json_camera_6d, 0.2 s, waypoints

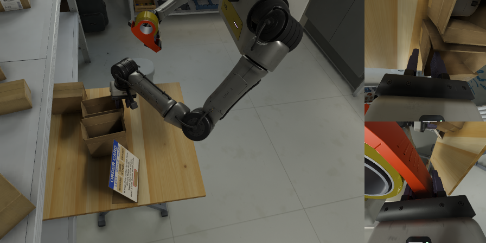R -154 -379 1269, 2 83 -56, -53 48 70, 30. L -244 -75 1082, -22 62 76, -93 11 -36, 30. Base. Camera 1079, 7 -60 -80
{"right": {"position": [-0.154, -0.379, 1.269], "rotation": [-0.847, -0.285, -0.448, -0.531, 0.481, 0.698], "gripper": 0.030}, "left": {"position": [-0.244, -0.075, 1.082], "rotation": [0.302, 0.780, -0.549, -0.927, 0.107, -0.358], "gripper": 0.030}, "base": [0.000, 0.000, 0.000]}

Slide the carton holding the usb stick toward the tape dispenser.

{"right": {"position": [-0.154, -0.379, 1.268], "rotation": [-0.846, -0.287, -0.450, -0.533, 0.481, 0.696], "gripper": 0.000}, "left": {"position": [-0.244, -0.076, 1.082], "rotation": [0.302, 0.777, -0.552, -0.928, 0.107, -0.358], "gripper": 0.030}, "base": [0.000, 0.000, 0.000]}
